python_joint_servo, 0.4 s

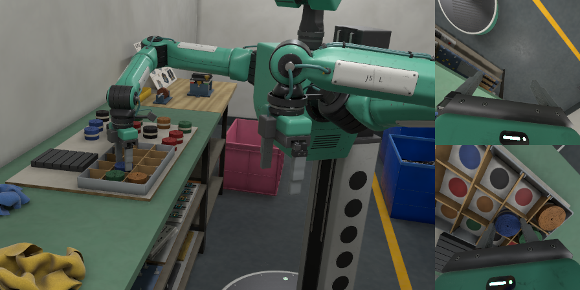R joints 95 36 -105 104 -89 77 -131, 567 -148 61, 0 0 -100, -30 95 0, 56. L joints 32 108 -16 126 112 -94 30, 357 467 268, 0 0 -100, 0 100 0, 110. Torso joints 572. Base. Camera 726 1153 594, -32 -89 -34, -95 32 5
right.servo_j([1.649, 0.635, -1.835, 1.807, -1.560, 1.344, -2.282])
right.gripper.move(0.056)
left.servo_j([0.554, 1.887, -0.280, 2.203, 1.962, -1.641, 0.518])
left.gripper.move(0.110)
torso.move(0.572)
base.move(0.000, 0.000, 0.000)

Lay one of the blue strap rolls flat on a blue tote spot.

right.servo_j([1.646, 0.633, -1.835, 1.806, -1.562, 1.343, -2.291])
right.gripper.move(0.070)
